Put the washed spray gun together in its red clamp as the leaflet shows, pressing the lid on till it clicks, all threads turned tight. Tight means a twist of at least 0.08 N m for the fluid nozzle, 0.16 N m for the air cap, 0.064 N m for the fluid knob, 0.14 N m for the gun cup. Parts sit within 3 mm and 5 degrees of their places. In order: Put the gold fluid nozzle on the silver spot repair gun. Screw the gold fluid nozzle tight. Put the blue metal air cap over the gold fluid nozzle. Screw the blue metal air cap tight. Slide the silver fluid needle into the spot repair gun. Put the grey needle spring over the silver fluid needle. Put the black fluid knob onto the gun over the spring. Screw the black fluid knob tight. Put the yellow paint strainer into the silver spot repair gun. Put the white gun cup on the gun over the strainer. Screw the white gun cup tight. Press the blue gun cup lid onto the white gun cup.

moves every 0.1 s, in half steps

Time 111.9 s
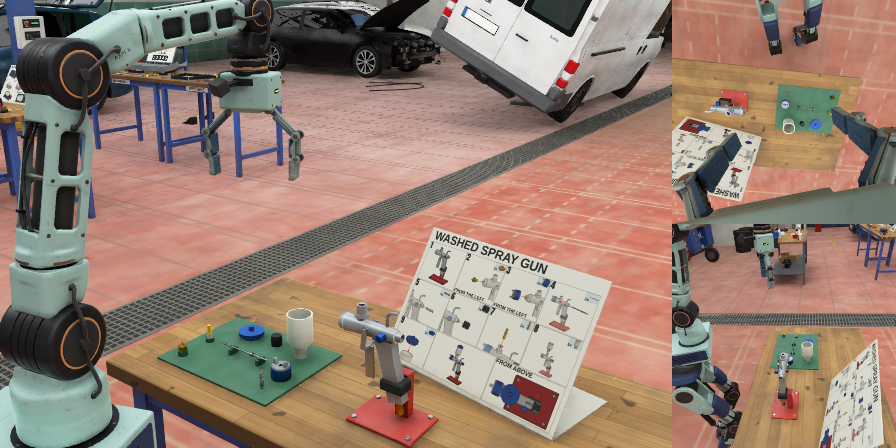C518 R461572553500600501404499528138e408520486

hold
B500498498
B500494492
B501488485
B501482477
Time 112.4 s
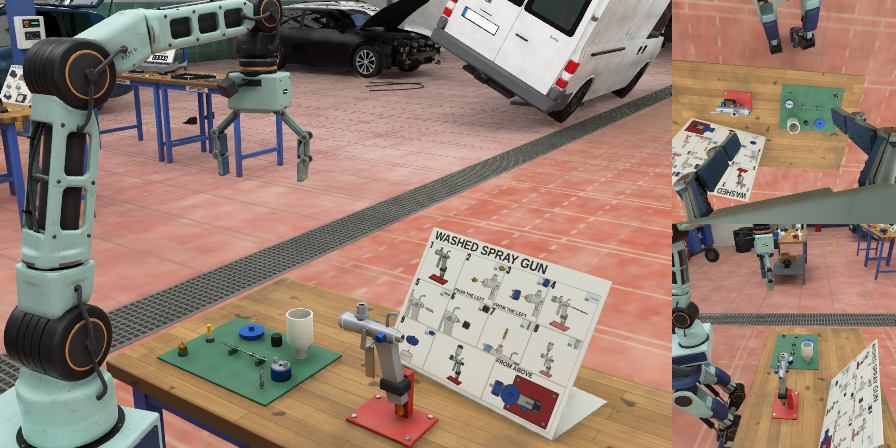C518 R467572550500600501405500531138e411520485

B501476471
B500471465
B500468460
B500467458
B501466457
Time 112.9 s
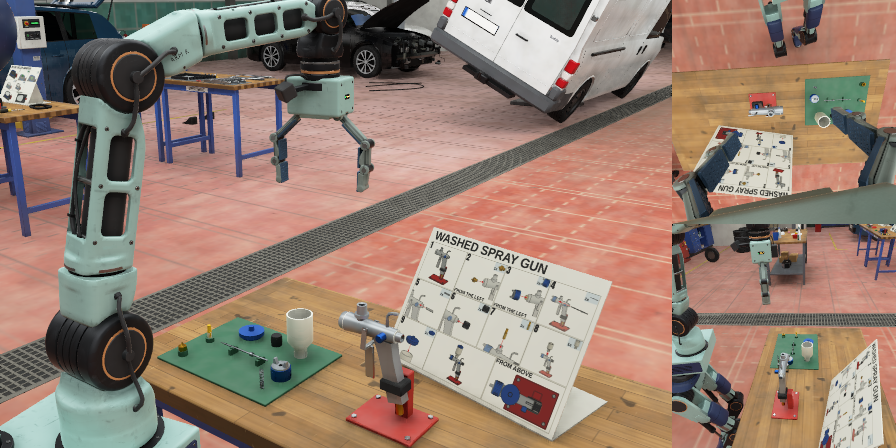C518 R494572534500600501410499544138e428520478

B501465456
B500465456
B500468460
B500471464
B501475468
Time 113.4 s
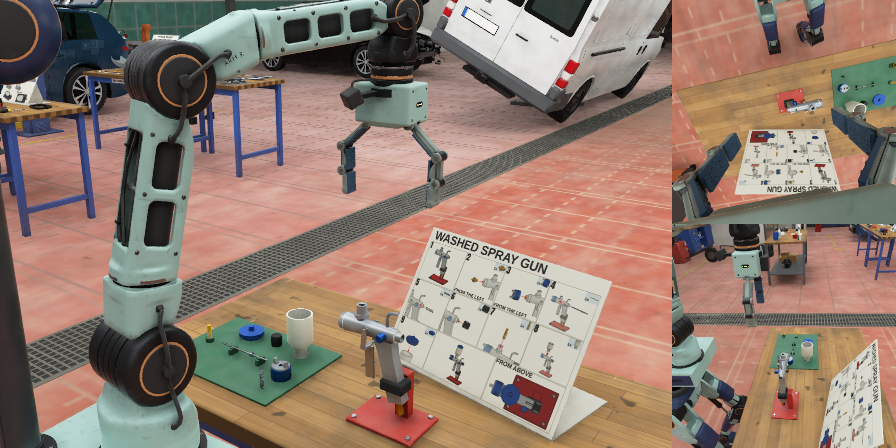C518 R520572513500600501418499557138e447520468

B501480475
B500485482
B500491489
hold
hold
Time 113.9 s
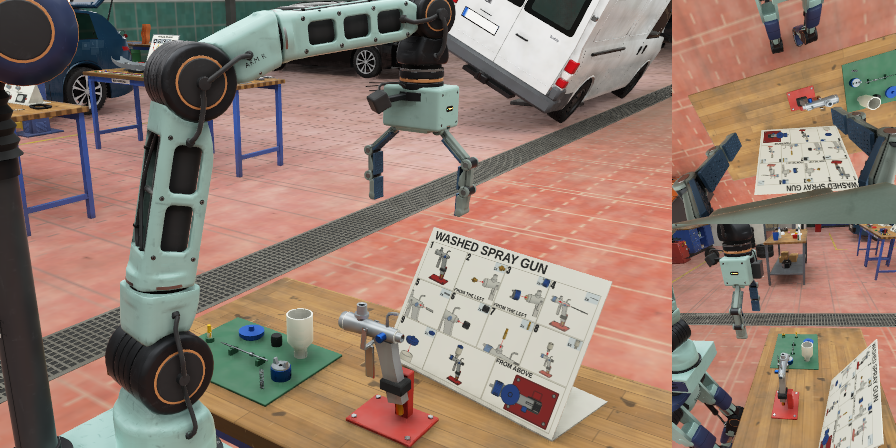C518 R528572505500600501421499561138e454520463

hold
hold
hold
hold
R491504506500494500460
